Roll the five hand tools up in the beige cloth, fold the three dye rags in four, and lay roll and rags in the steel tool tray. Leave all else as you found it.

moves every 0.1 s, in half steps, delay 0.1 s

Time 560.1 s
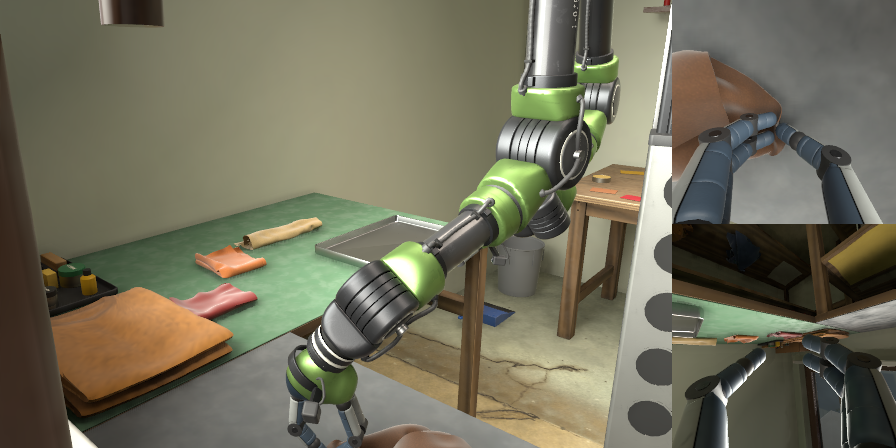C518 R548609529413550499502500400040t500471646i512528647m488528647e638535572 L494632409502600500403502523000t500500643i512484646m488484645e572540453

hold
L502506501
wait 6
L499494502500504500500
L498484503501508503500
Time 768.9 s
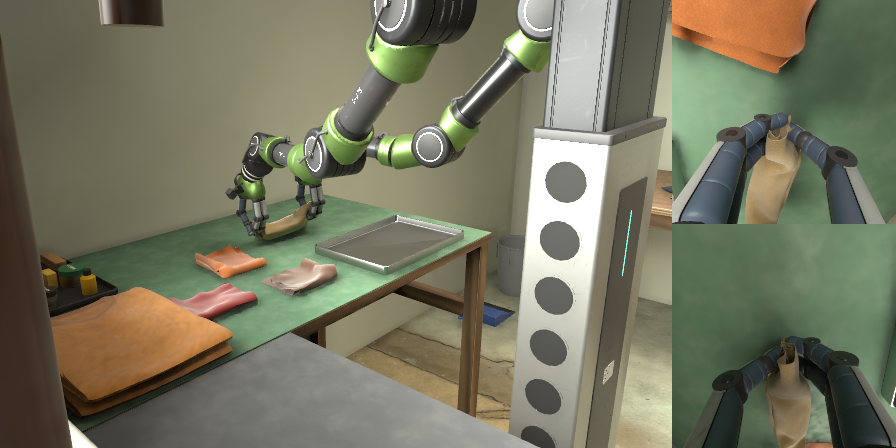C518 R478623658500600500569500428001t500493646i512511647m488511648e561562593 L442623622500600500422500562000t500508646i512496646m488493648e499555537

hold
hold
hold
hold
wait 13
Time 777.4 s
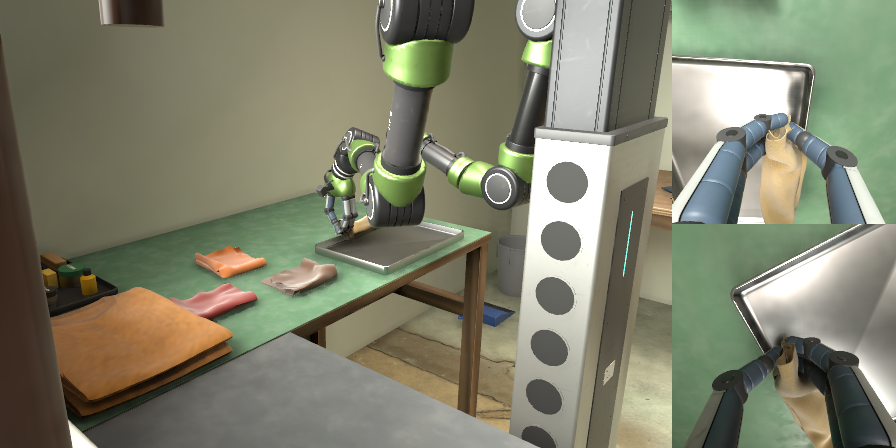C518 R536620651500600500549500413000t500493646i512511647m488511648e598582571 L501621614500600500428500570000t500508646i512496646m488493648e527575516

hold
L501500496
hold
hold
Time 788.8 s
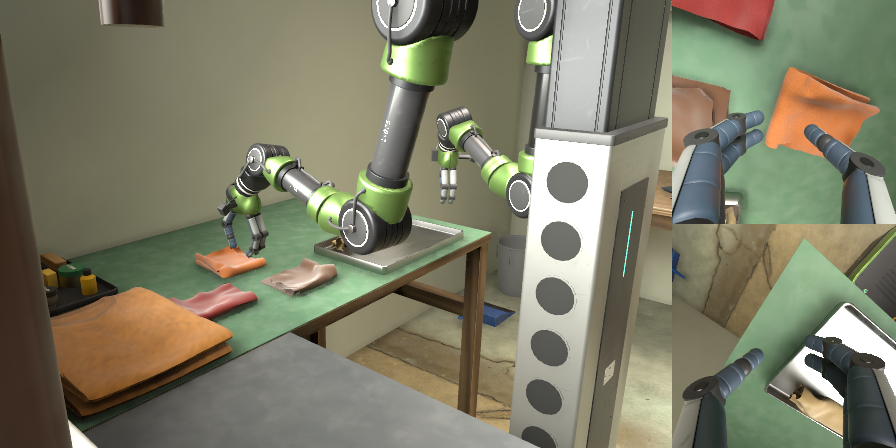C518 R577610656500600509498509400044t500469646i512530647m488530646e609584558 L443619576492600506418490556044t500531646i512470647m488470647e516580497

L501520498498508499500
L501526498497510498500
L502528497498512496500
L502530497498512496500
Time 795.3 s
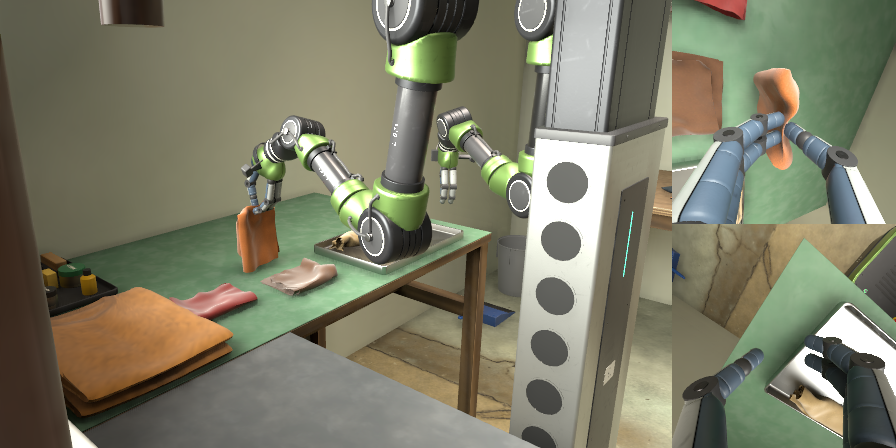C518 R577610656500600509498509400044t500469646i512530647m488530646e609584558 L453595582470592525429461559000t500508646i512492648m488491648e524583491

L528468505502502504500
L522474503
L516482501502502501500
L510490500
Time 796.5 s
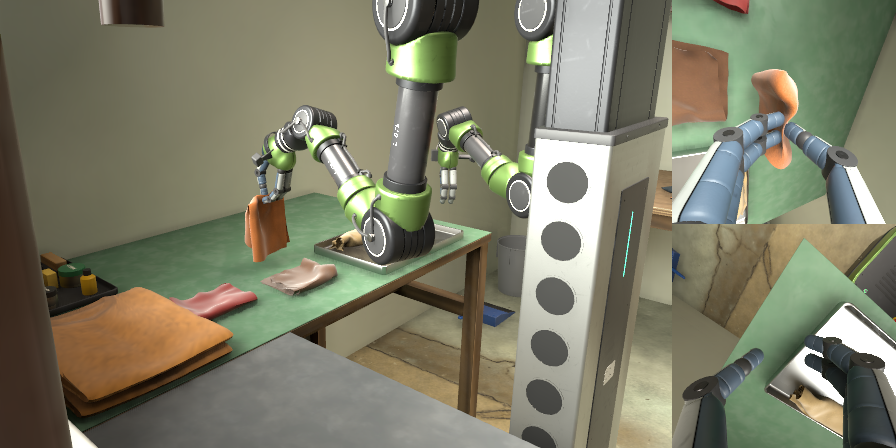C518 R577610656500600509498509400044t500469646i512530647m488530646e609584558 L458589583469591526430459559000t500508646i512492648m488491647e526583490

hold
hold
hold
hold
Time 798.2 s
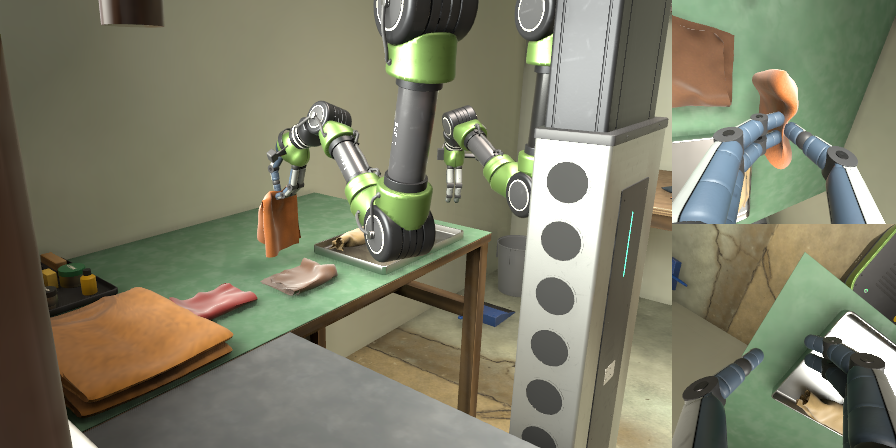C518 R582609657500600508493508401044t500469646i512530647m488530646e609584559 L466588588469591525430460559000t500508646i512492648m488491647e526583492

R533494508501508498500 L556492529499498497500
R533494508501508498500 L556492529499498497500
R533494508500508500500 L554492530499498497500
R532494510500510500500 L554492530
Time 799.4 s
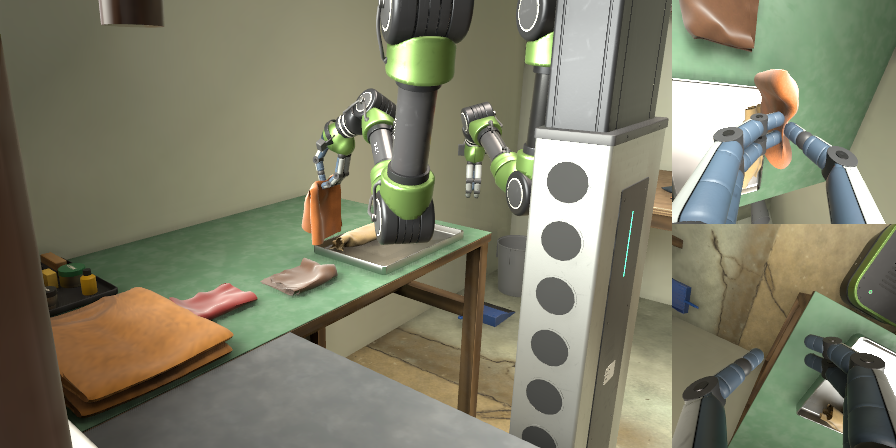C518 R598607663502600509480509402044t500469646i512530647m488530646e608584561 L493586605471593522427464558000t500508646i512492648m488491648e530580505

R534496507500506500500 L552500533499500497500
R533496505500506500500 L552500533499500497500
R533496505500506500500 L551500532
R533494505500508500500 L551500532499500497500
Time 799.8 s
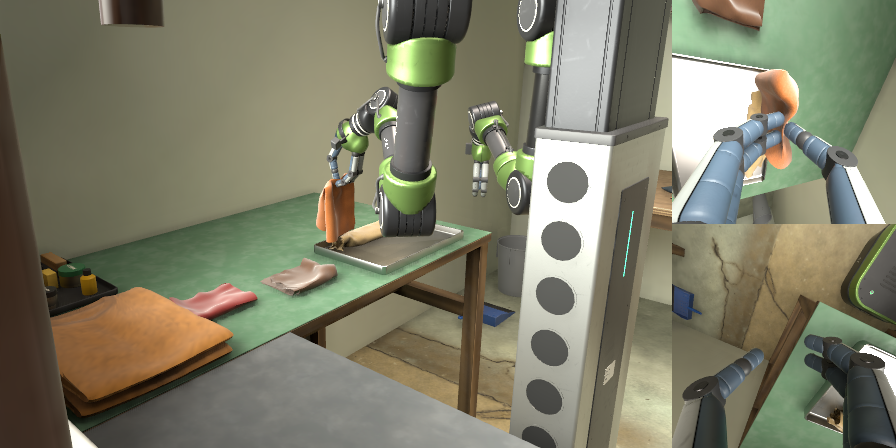C518 R604607664502600508476509403044t500469646i512530647m488530646e608584562 L502586611473594522426465558000t500508646i512492648m488491648e532578510

R534494507 L551502532
R534494507501506498500 L551500535498500496500
R534494507501506498500 L551502535
R533496505500508500500 L552500533
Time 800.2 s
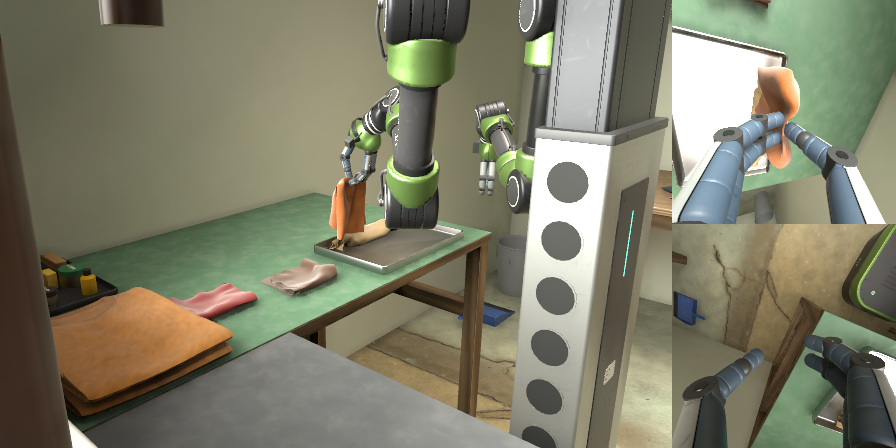C518 R609606665503600508473509404044t500469646i512530647m488530646e609584563 L510587616474594521426467558000t500508646i512492648m488491648e534576515

R533496505500508500500 L551502532498500499500
R533496505500508500500 L550504530499500497500
R534494504500506500500 L547514527
R534494504500508500500 L546522525
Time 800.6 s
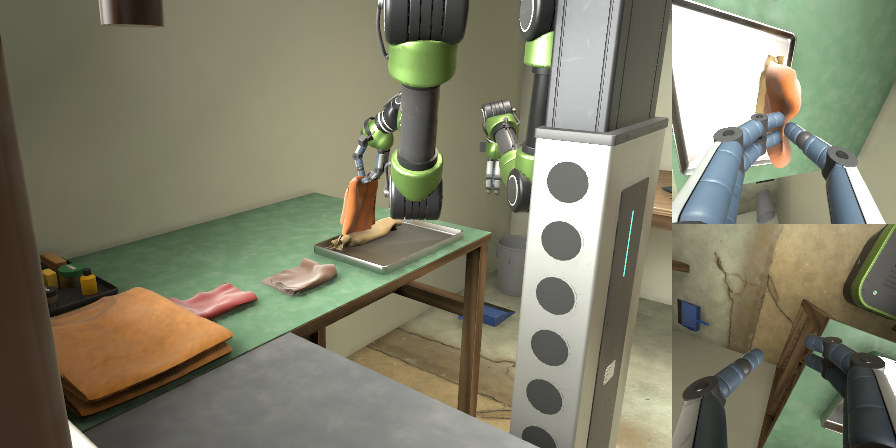C518 R615606667503600508469508405044t500469646i512530647m488530646e609584565 L519587622475595520425468558000t500508646i512492648m488491648e537573521

R534494504500508500500 L542530519
R532494503501508498500 L540532516
R525496503501506498500 L531528512
R519496501 L522520508
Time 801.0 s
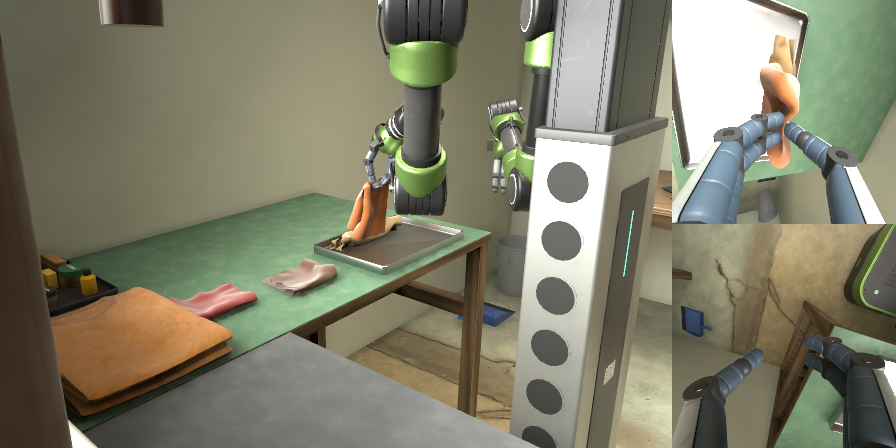C518 R620605668503600508465508407044t500469646i512530647m488530646e609583567 L526592626475595520425468558000t500508646i512492648m488491648e540572523

L512510504
hold
hold
hold
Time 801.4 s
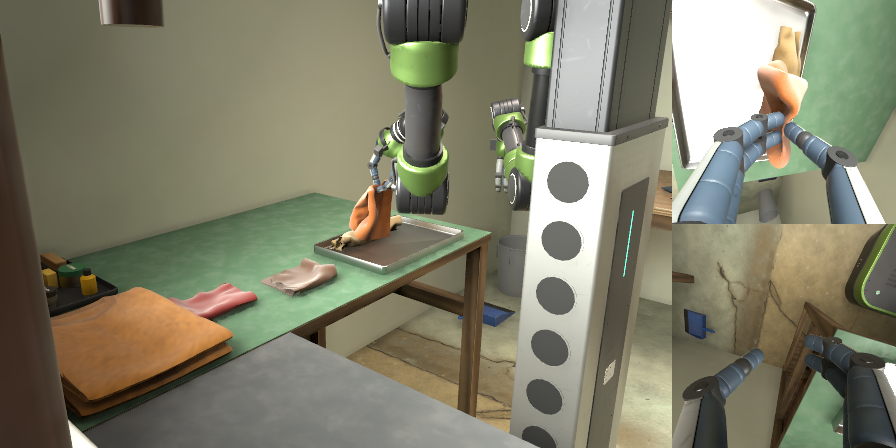C518 R622605668504600508464509407044t500469646i512530647m488530646e610583567 L528594627475595520425468559000t500508646i512492648m488491648e541572524

hold
hold
hold
L499498494
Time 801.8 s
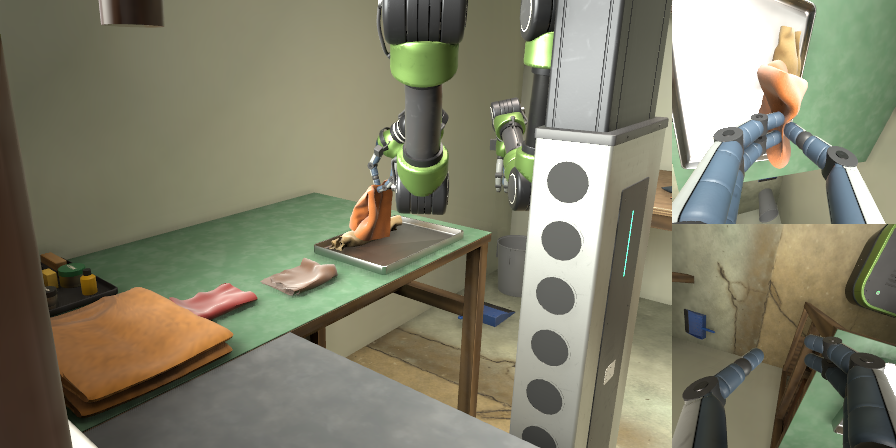C518 R622605668504600508464509407044t500469646i512530647m488530646e610583567 L528594627475595520425468559000t500508646i512492648m488491648e541572524

hold
hold
hold
hold
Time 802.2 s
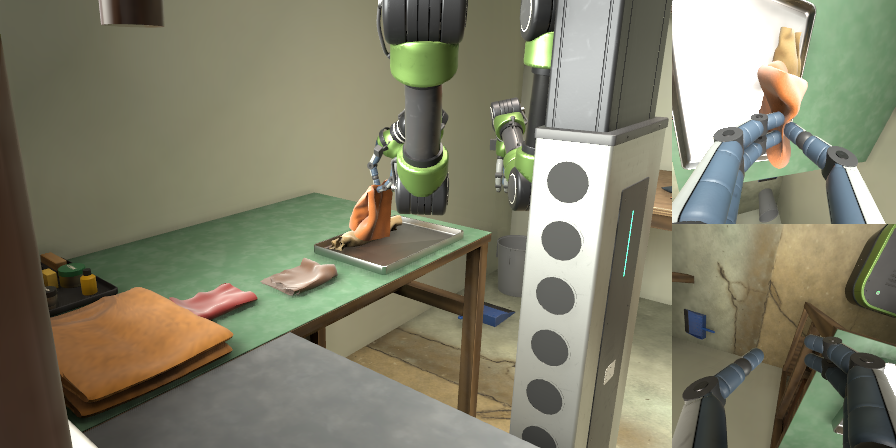C518 R622605668504600508464509407044t500469646i512530647m488530646e610583567 L528594627475595520425468559000t500508646i512492648m488491648e540572523

L503500495
L506502492499500502500
L513504485
L520504478501500503500
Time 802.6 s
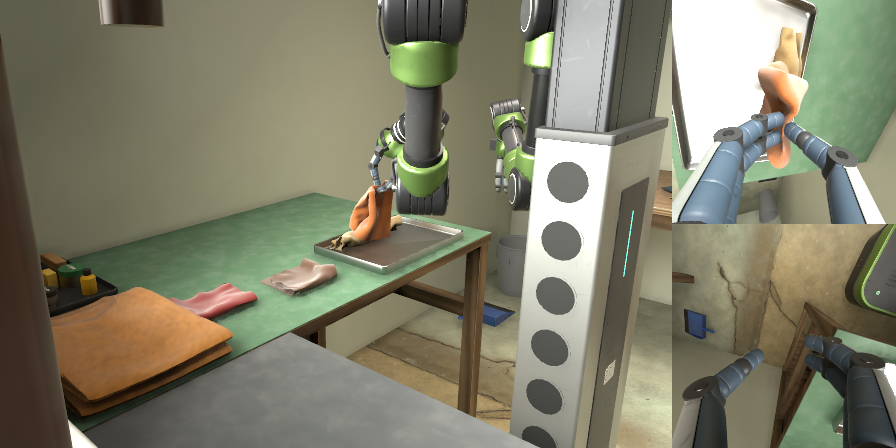C518 R622605668504600508464509407044t500469646i512530647m488530646e610583567 L528595626475595520425468559000t500508646i512492648m488491648e541572523

L525506474
L529508472503500502500
L529510472
L528512470501500503500
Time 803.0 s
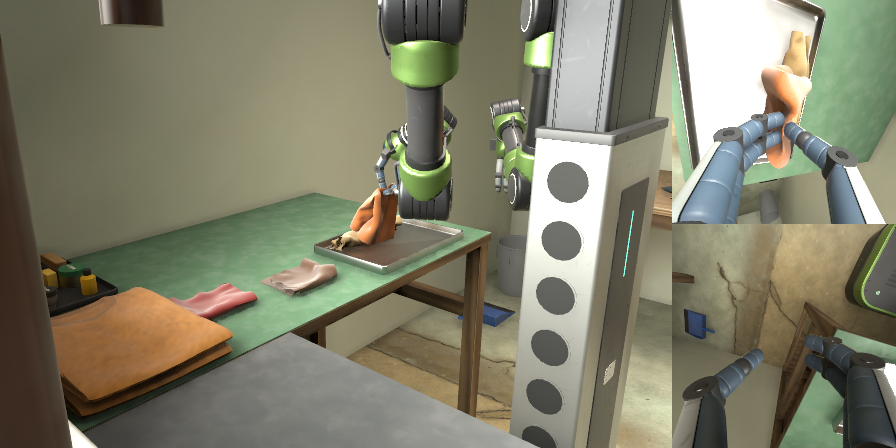C518 R622605668504600508464509407044t500469646i512530647m488530646e610583567 L532596622474594520426467558000t500508646i512492648m488491648e542573520

L528512473501500503500
L526516472502500504500
L525520474
L525522474
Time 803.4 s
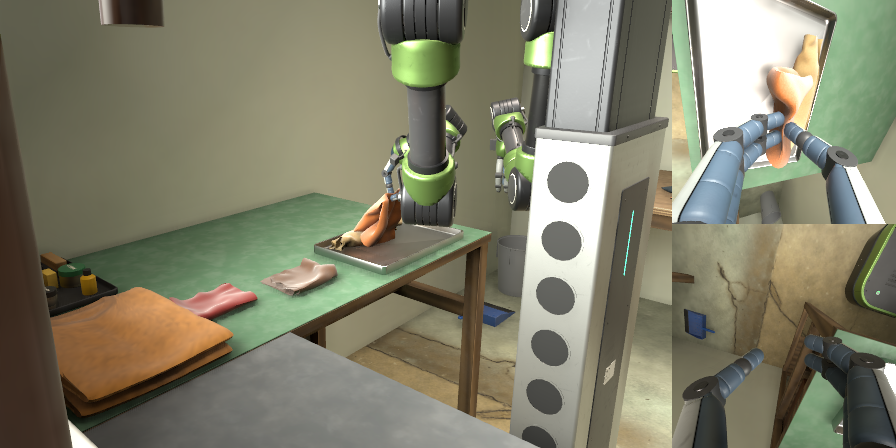C518 R622605668504600508464509407044t500469646i512530647m488530646e610583567 L537599618472594521426465558000t500508646i512492648m488491647e543575516

L524522475502500501500
L524524475
L523524474502500504500
L523524474
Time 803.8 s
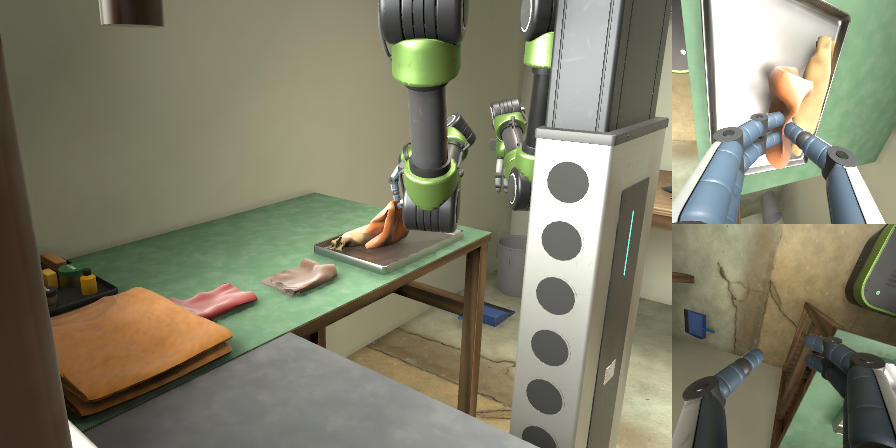C518 R622605668504600508464509407044t500469646i512530647m488530646e610583567 L541603614472593522427464558000t500508646i512492648m488491647e544577512

L521526476
L519528479498500499500
L519530479
L518532481498500496500
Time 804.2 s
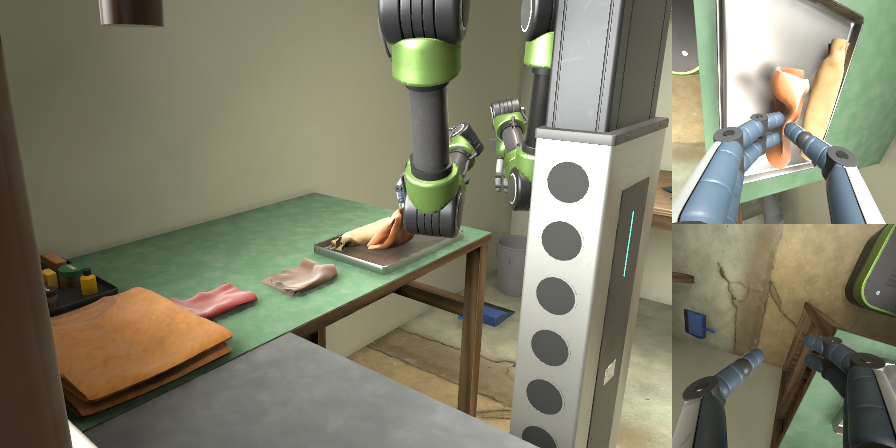C518 R622605668504600508464509407044t500469646i512530647m488530646e610583567 L544607611471593522427463558000t500508646i512492648m488491647e544578509

L518532481
L518530481498500496500
L518530481
L515532481498500496500
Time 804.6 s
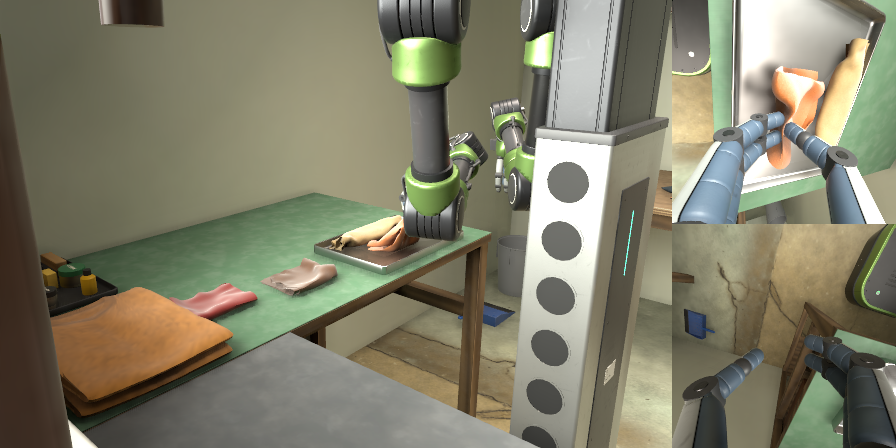C518 R622605668504600508464509407044t500469646i512530647m488530646e610583567 L547613608472594521426465558000t500508646i512492648m488491647e544579507

L514534483496500495500
L512534486496500492500
L511534488494500491500
L509536487492500490500
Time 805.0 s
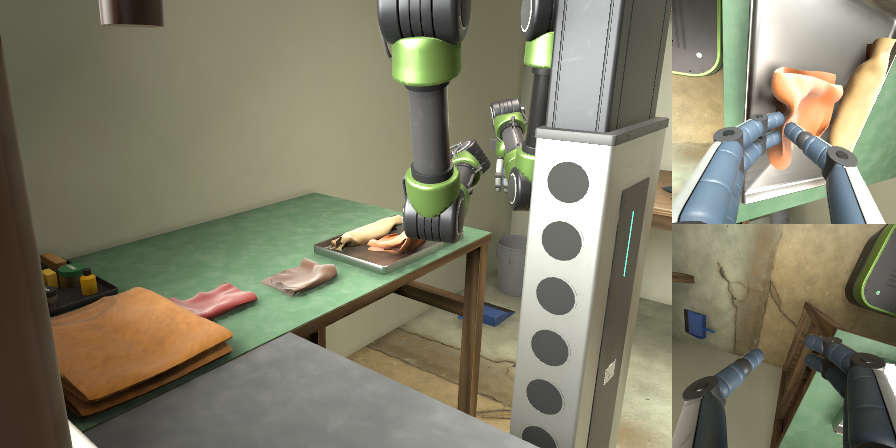C518 R622605668504600508464509407044t500469646i512530647m488530646e610583567 L550618606475595519425469559000t500508646i512492648m488491648e544579505

L508536488492500490500
L506534492494500491500
L503526495496500492500
L502518497496502495500
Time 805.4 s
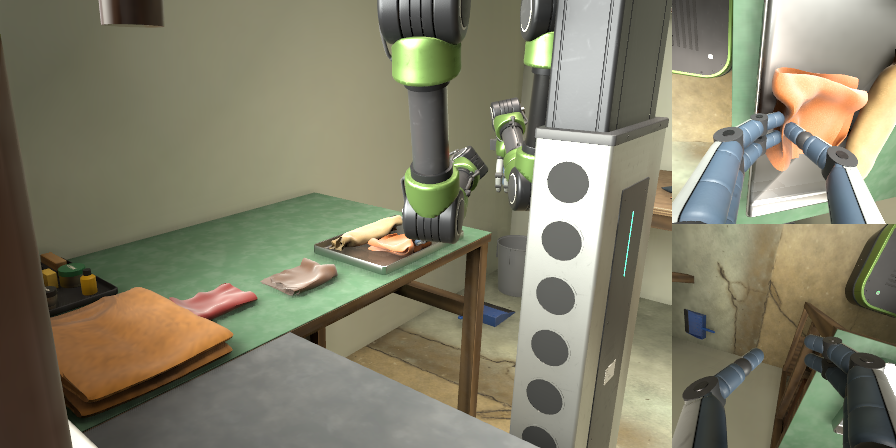C518 R622605668504600508464509407044t500469646i512530647m488530646e610583567 L551624604480597515424475560000t500508646i512492648m488491648e543579505

L501510498
L499504497498500499500
hold
hold
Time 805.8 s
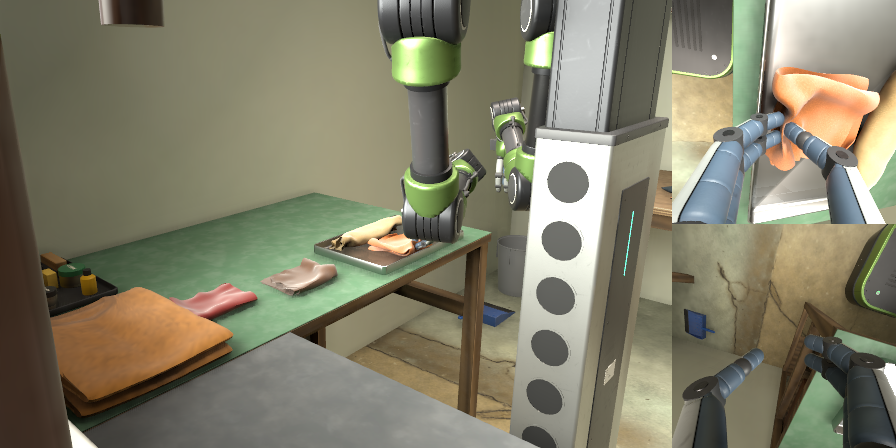C518 R622605668504600508464509407044t500469646i512530647m488530646e610583567 L551626604482597513424477561000t500508646i512492648m488491648e543579505

hold
L498496499499500497500t500484492i500513494m500514494
Lt500498497i500500497m500501497
L498494499498500496500t500515499i500486499m500486499
L498492499496500495500t500521500i500482499m500482499
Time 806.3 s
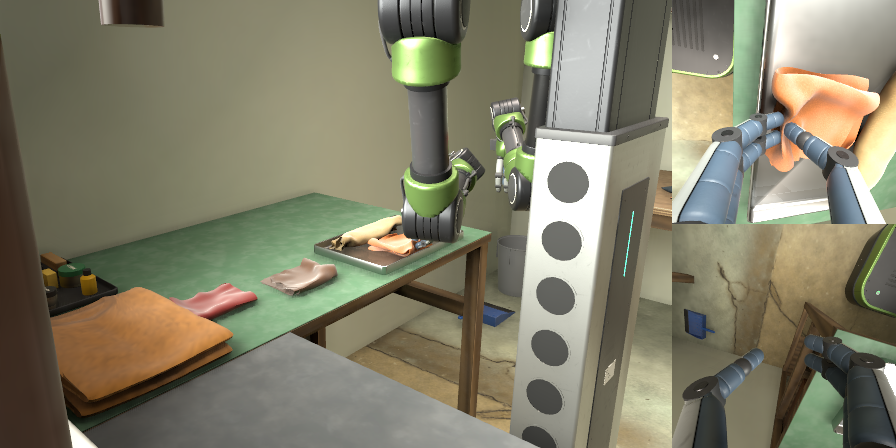C518 R622605668504600508464509407044t500469646i512530647m488530646e610583567 L551626604483598513423479561001t500508645i512491647m488490647e543579505

L497492501496500495500t500521501i500481500m500481500
L499492502496500495500t500510500i500489500m500490500
L500494500496500495500t500503500i500492501m500494501
L500494500496500495500i500493501m500495501
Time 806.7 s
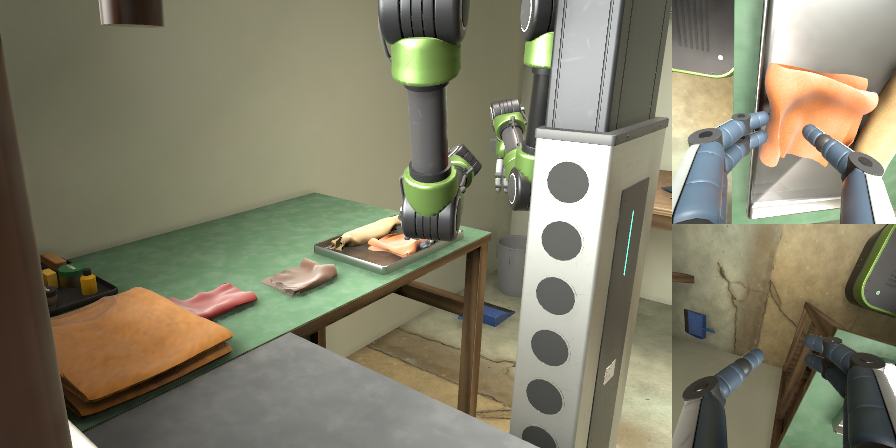C518 R622605668504600508464509407044t500469646i512530647m488530646e610583567 L551625605486598511423482561037t500529645i512475646m488474646e543579507

L498494499i500493501
L498492499499500494500
L497492501499500494500i500496501
L497492501496500495500m500501500
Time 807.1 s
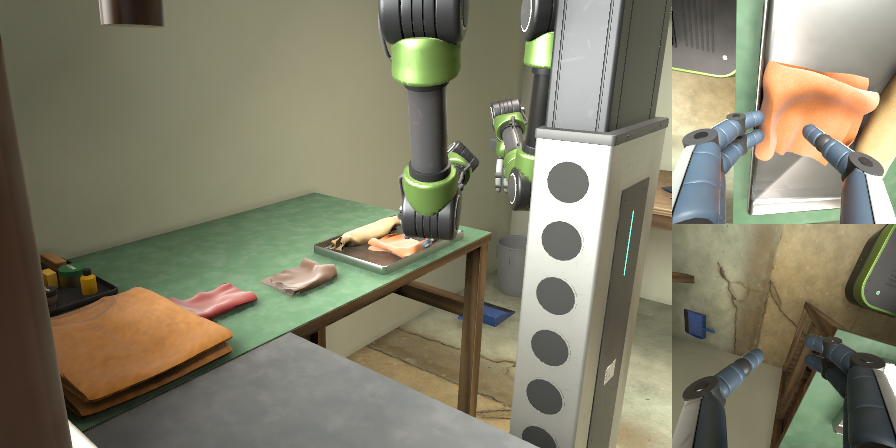C518 R622605668504600508464509407044t500469646i512530647m488530646e610583567 L551624605489599509422485561042t500529645i512469646m488471647e543579507

L497494501496500495500i500502500
L497494501496500495500i500503500
L498494499i500504500
hold
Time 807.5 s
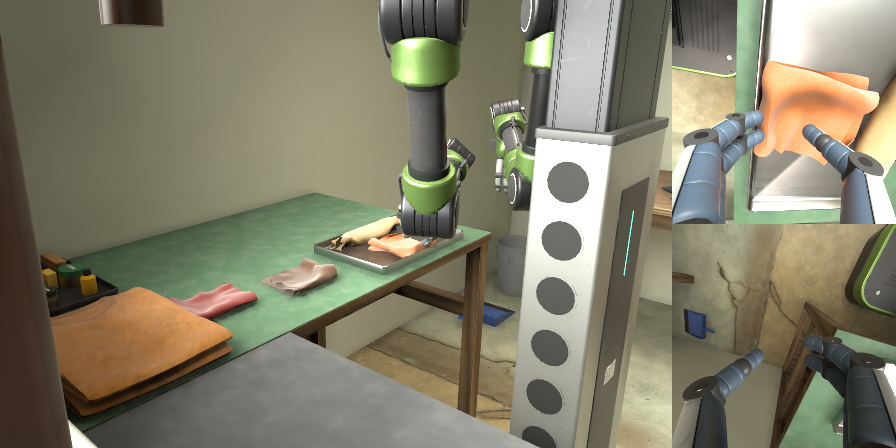C518 R622605668504600508464509407044t500469646i512530647m488530646e610583567 L550623605492599507422489562041t500529645i512470647m488471647e542578508

hold
hold
L499494497
L498488499
L496478499
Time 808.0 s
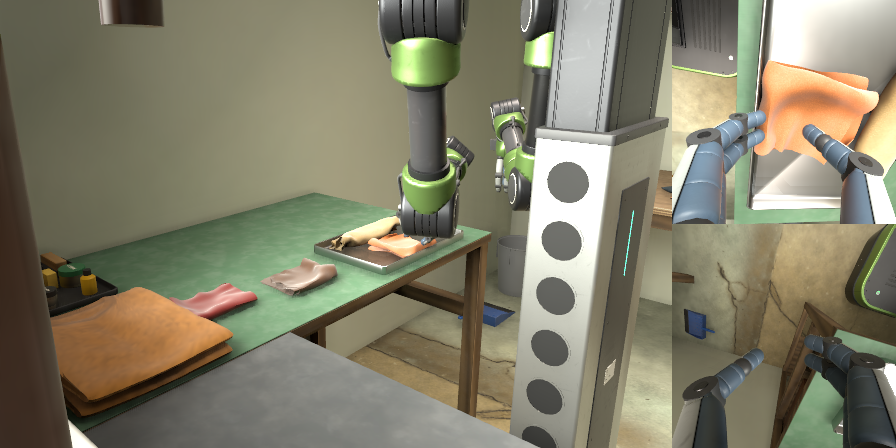C518 R622605668504600508464509407044t500469646i512530647m488530646e610583567 L550623605492599507422490562040t500529645i512472647m488472647e542578509

L493468500498500499500
L488460499
L484458499497500498500
L480458498
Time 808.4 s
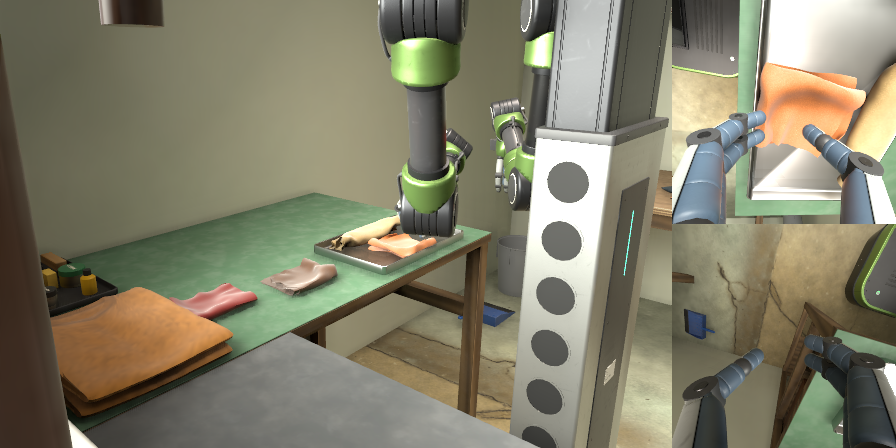C518 R622605668504600508464509407044t500469646i512530647m488530646e610583567 L549618605492600506422491562040t500529645i512472647m488472647e542578509

L477460499499500497500
L474462499
L473464501499500497500
L477472499
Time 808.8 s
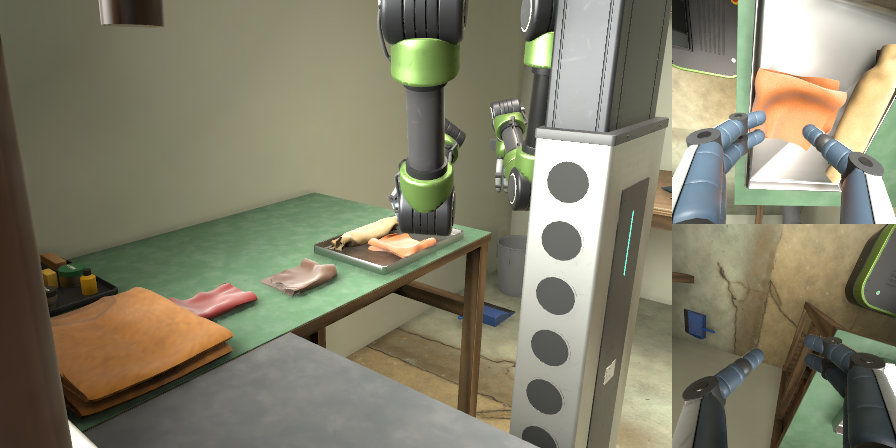C518 R622605668504600508464509407044t500469646i512530647m488530646e610583567 L545611606494600505422492562040t500529645i512472647m488472647e541578510

L484480499
hold
L497494498
hold
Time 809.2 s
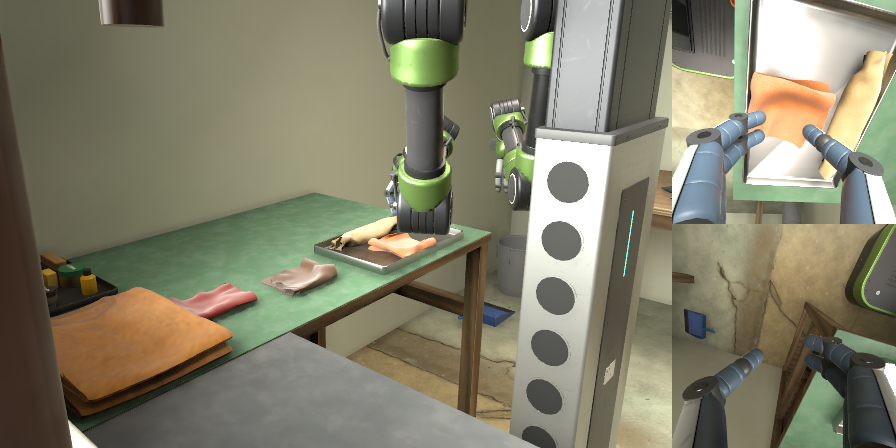C518 R622605668504600508464509407044t500469646i512530647m488530646e610583567 L542608606495600505422493562040t500529645i512472647m488472647e540577511

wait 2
R490498490500498500500 L490496490500498500500
R476498481500494500500 L479494481
R452498464500488500500 L457490463500496500500
R430498450500482500500 L437486447500496500500
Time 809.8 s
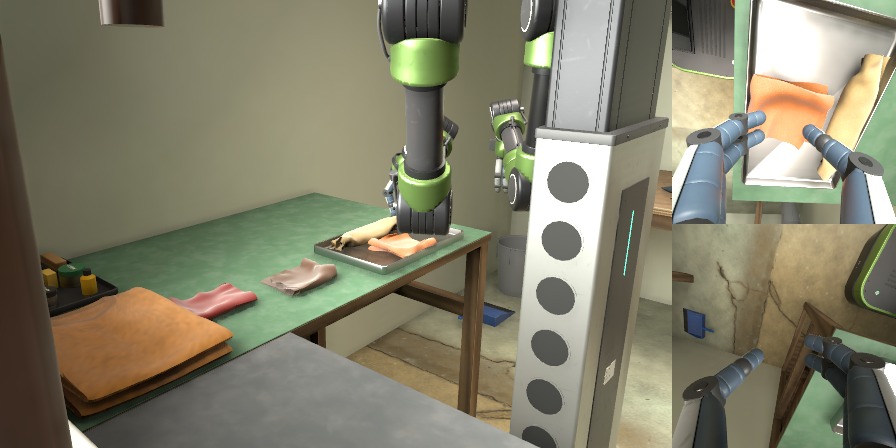C518 R621605667504600508465509407044t500469646i512530647m488530646e609583566 L541608605495600505421493561040t500529645i512472647m488472647e540578510

R412498437499478502500 L422484434500494500500
R404498431499476502500 L413484428500494500500
R398498430499474502500 L412484427499494502500
R398498430499474502500 L410482426499494502500
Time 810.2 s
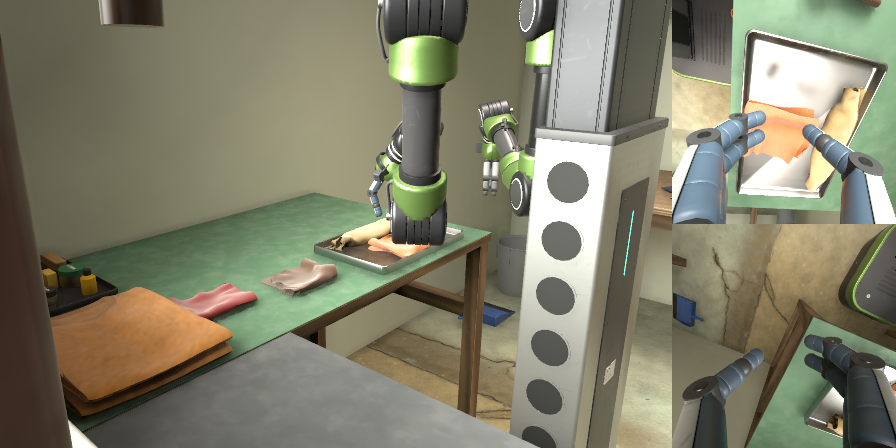C518 R608605658503600508475508403044t500469646i512530647m488530646e609584557 L529606596495600505420493559040t500529645i512472647m488472647e536581502

R398498430499474502500 L410482426499494502500
R401498429499474502500 L410482426500494500500
R399498428499472502500 L410482426500494500500
R399500428499472502500 L411482424499492502500
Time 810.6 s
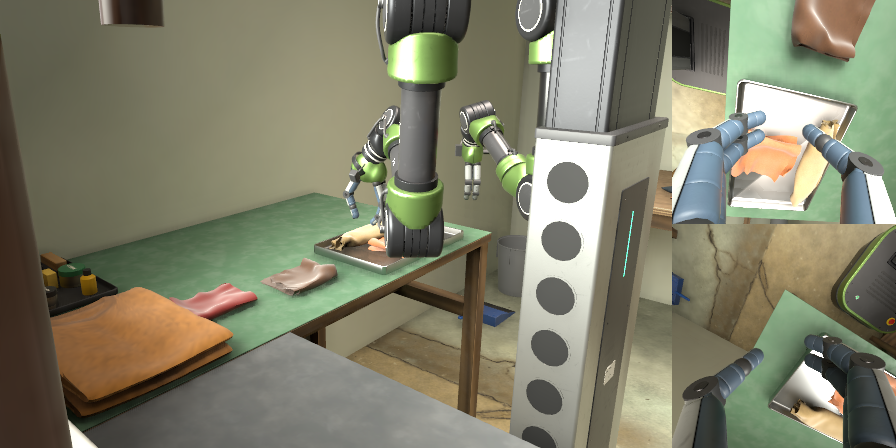C518 R591605647502600508490508401044t500469646i512530647m488530646e612583549 L514603584495600504418493556040t500529645i512472647m488472647e532583493

R400500426498474503500 L412482423499490502500
R403500426498474503500 L415484422501488503500
R405500423499476502500 L421486421501486503500
R409504418499476502500 L425486419501482503500
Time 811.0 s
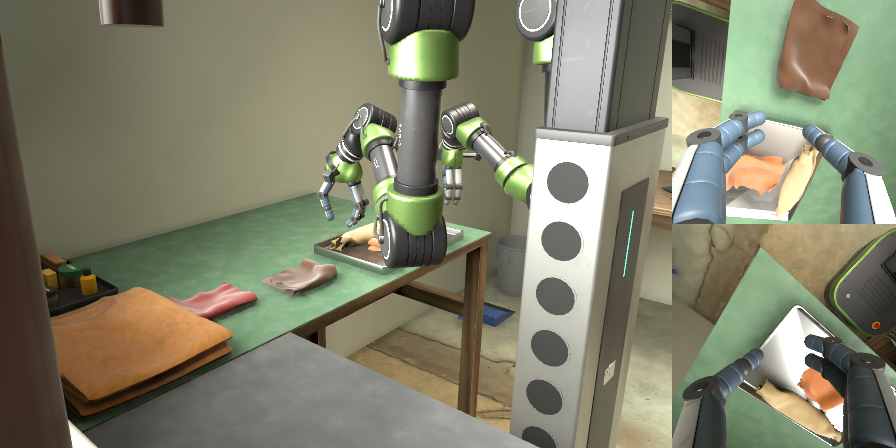C518 R574605636500600508505508400044t500469646i512530647m488530646e616583545 L500600572494600504415493552040t500529645i512472647m488472647e531584484

R410504416499476502500 L426486417499480502500
R410504416499476502500 L427486416499478502500
R410504416499478502500 L427486416501478503500
R410504416499478502500 L429488417501478503500
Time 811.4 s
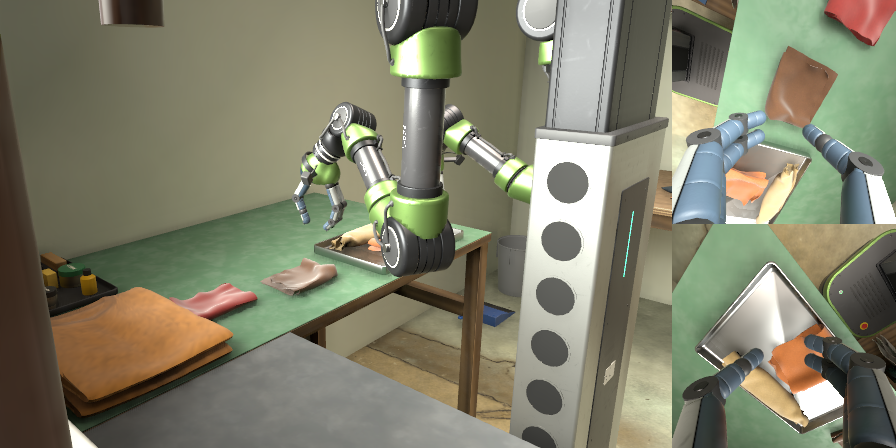C518 R558606622499600508519508402044t500469646i512530647m488530646e621582546 L487598559493600503410493543040t500529645i512472647m488472647e533584478

R410504416499478502500 L429488417499478504500
R410504416499476502500 L430488415499478504500
R410504416497476501500 L429486417499478504500
R410502416497476501500 L429486417501478503500
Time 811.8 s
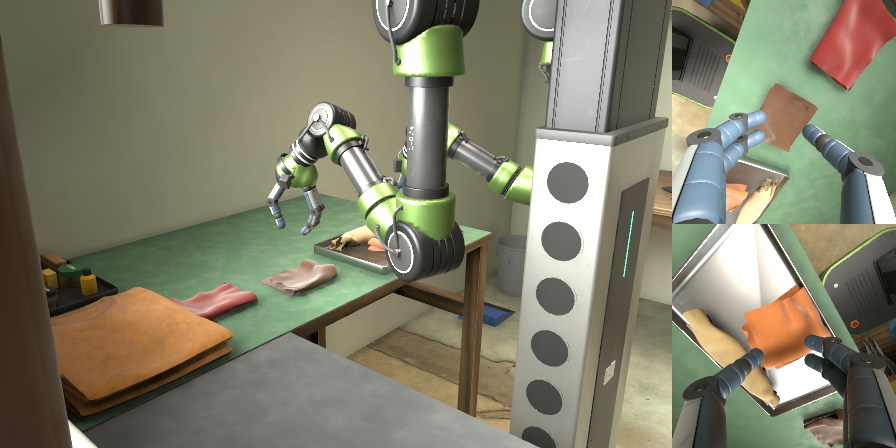C518 R543607609498600507531508405044t500469646i512530647m488530646e622583551 L474596545492600503405491531040t500529645i512472647m488472647e535584474

R411504414497476501500 L429486417499480502500
R411504414499478502500 L428486414499480502500
R412504416499478502500 L431486414499478502500
R414506417499478502500 L433486410501478503500
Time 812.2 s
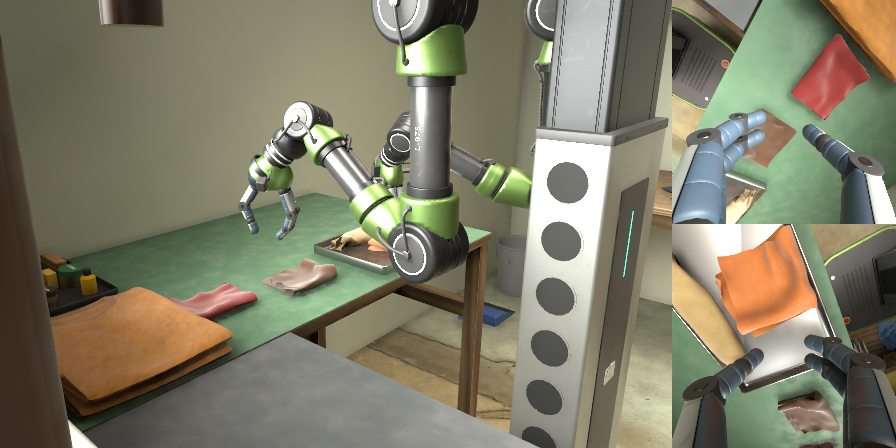C518 R528607595497600507544507410044t500469646i512530647m488530646e615584556 L462594532491600502402491520040t500529645i512472647m488472647e537584474

R420510418499478502500 L439488405499476504500
R426514420499480502500 L445490397499474504500
R431516421499482502500 L451490391498472503500
R434516423499484502500 L455490389498472503500
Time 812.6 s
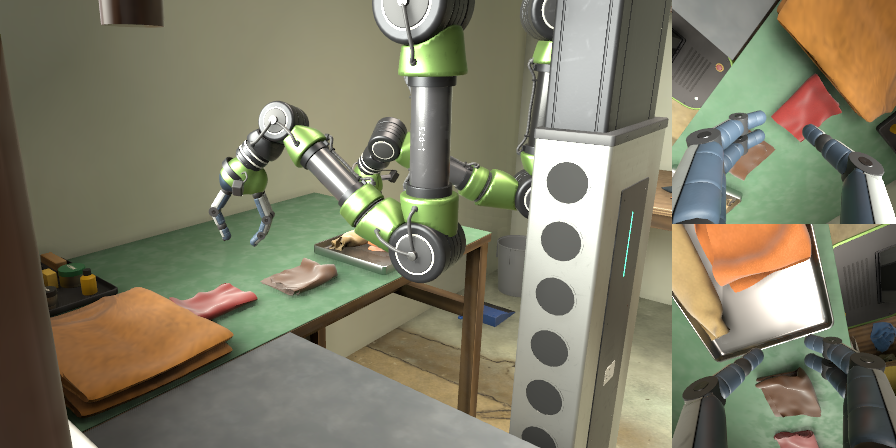C518 R514609582496600506554507416044t500469646i512530647m488530646e607584558 L451592516490599501401490506040t500529645i512472647m488472647e537584475

R434518423500484500500 L456490387498472503500
R436518424500484500500 L456490385498472503500
R435520421499484502500 L456490385498472503500
R437520423499484502500 L457490386498472503500
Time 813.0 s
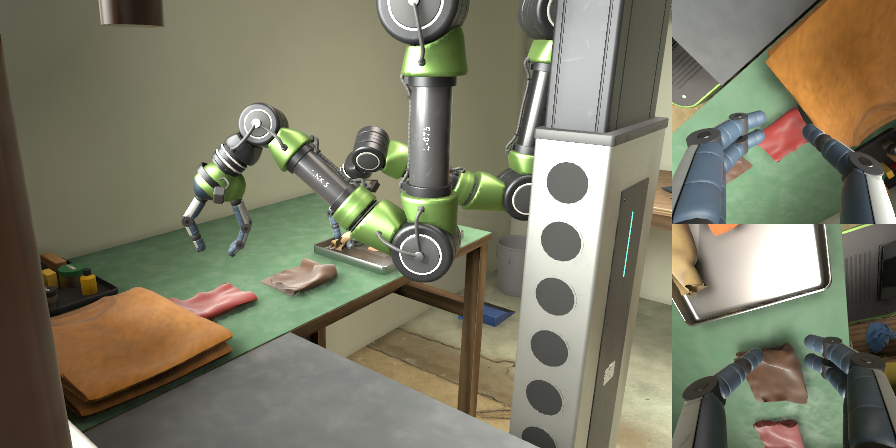C518 R502612569496600506562507422044t500469646i512530647m488530646e598583557 L443591498489599499401488490040t500529645i512472647m488472647e536584477

R438518424499484502500 L458490391498474503500
R441516430499486502500 L461490398498476503500
R454512444497488501500 L467490417498480503500
R468510461 L479494439499486502500
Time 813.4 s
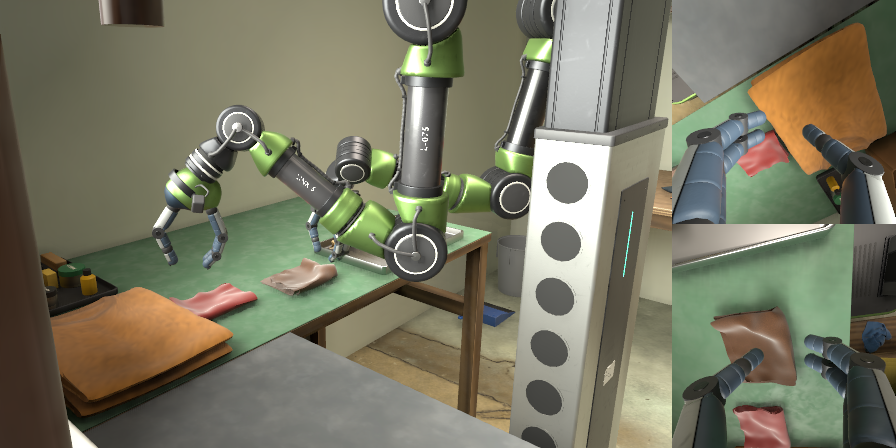C518 R492616557495600506569507428044t500469646i512530647m488530646e589582554 L436590479488599497404487476040t500529645i512472647m488472647e531584478

R484504477 L489496466499492502500
R494500491500498500500
hold
hold
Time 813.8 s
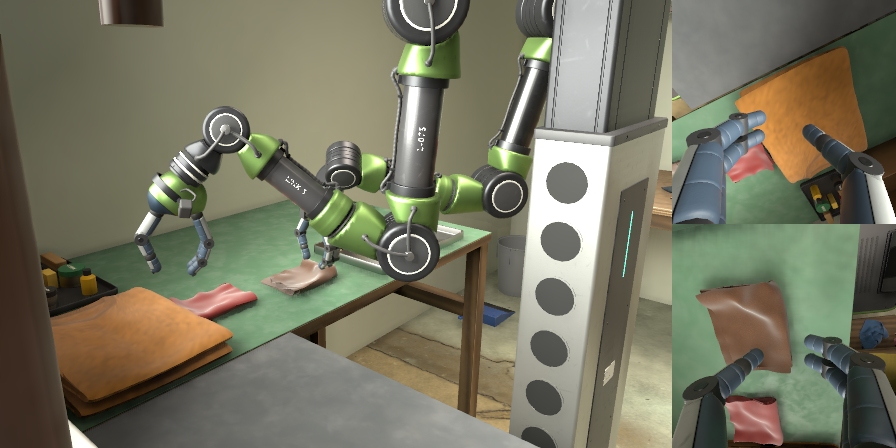C518 R487617551495600505571507430044t500469646i512530647m488530646e585581553 L432589472487599496406486470040t500529645i512472647m488472647e528584478

hold
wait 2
R504500501 L503498502
L505498503
R503500502
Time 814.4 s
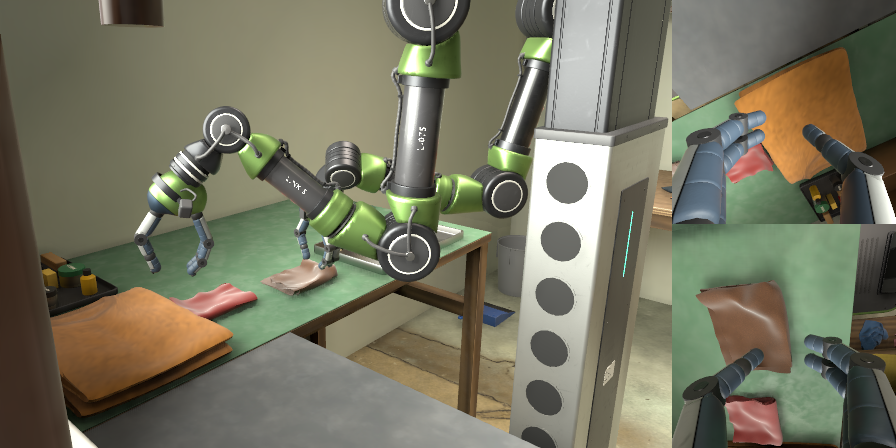C518 R487617551495600505571507430044t500469646i512530647m488530646e585581553 L432589472487599496406486470040t500529645i512472647m488472647e528584478

R503500502 L506498502
hold
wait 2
R502502501
R502506501
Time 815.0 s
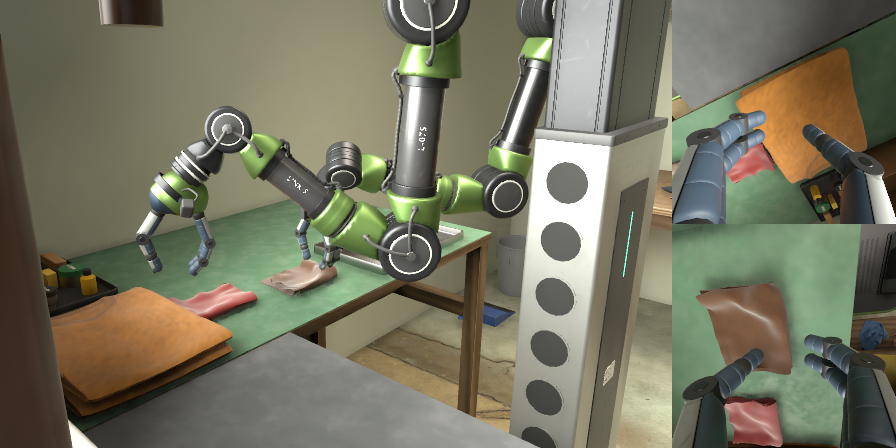C518 R487617552495600505571507430044t500469646i512530647m488530646e586581553 L433589472487599496406486470040t500529645i512472647m488472647e529584478

R501512503
R499518502
R498524503
R498528503497500501500
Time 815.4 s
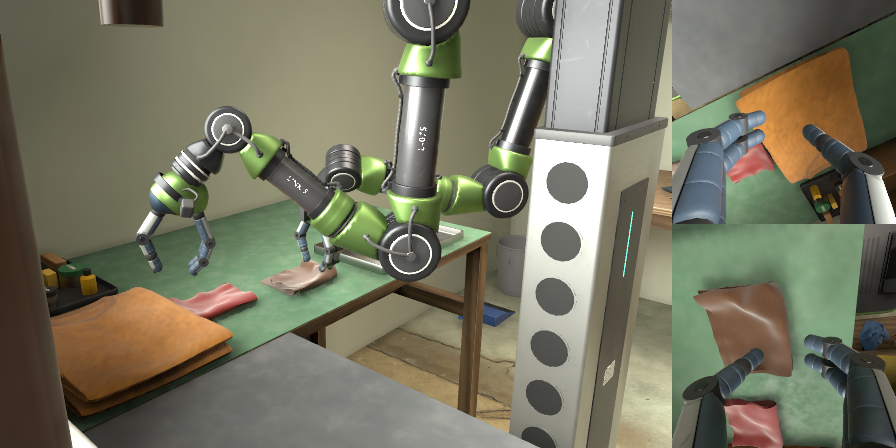C518 R487619552495600505571507430044t500469646i512530647m488530646e586581553 L433589472487599496406486470040t500529645i512472647m488472647e529584478

R498528503
R498528503
R498528503
R498528503500498500500
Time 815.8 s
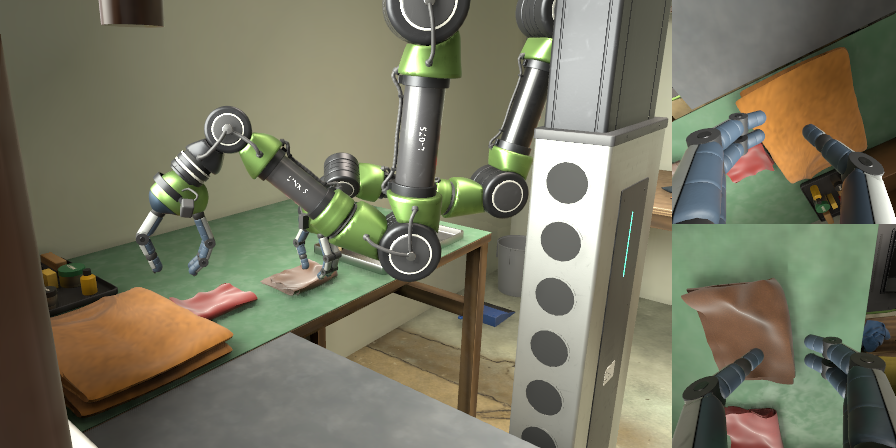C518 R486624552496600504571506430044t500469646i512530647m488530646e586581553 L433589472487599496406486470040t500529645i512472647m488472647e529584478

R499528502
R499526502
R500520500
R502514501
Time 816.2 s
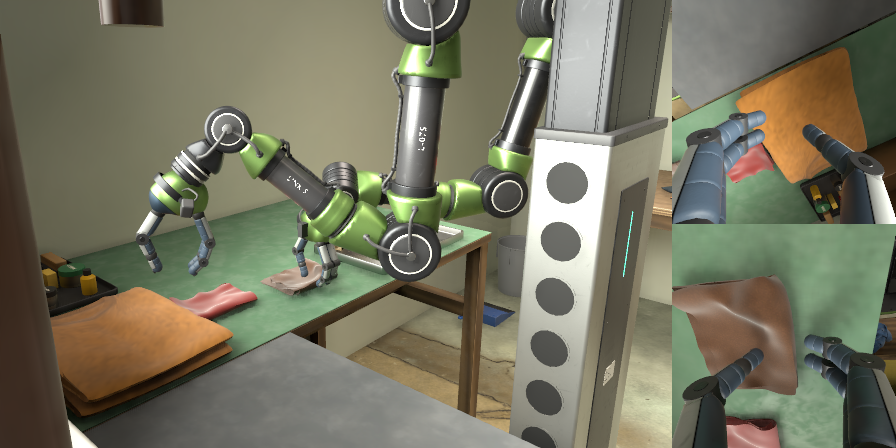C518 R486629553496600504572506431044t500469646i512530647m488530646e586581553 L433589472487599496406486470040t500529645i512472647m488472647e529584478

hold
R503504499
hold
hold
